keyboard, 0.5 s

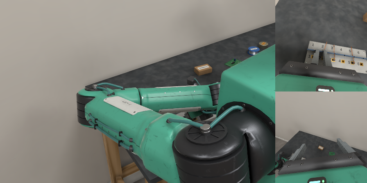R 418 264 980, -64 47 61, 59 -21 78, 110. L 150 711 805, -29 79 54, 88 0 47, 14. Camera 1601, -4 59 80, 100 6 0

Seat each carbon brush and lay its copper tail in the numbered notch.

L> d1 r45 s7 k3 e10 z35
